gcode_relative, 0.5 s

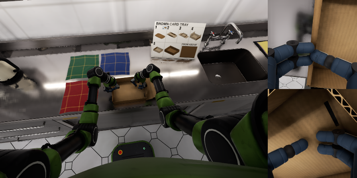R 587 -113 6, -10 16 -98, -47 -88 -10, 12, tips 0 -15 130, 12 14 130, -12 14 130. L 555 91 59, 0 3 -100, 0 -100 -3, 0, tips 0 6 128, 12 -6 130, -12 -6 130. Base. Camera 98 -9 873, 48 -7 -88, -15 -99 0

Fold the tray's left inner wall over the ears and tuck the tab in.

T1 G91 G1 X0.0 Y0.0 Z0.0 A0.0 B0.0 C0.0 S16.1
T1 M100 (index) 0.0 0.4 1.0
T2 G91 G1 X-0.1 Y0.2 Z-5.1
T2 M100 (thumb) 0.0 1.5 1.7
T2 M100 (index) 0.0 -0.8 0.7
T2 M100 (middle) 0.0 -0.8 0.7
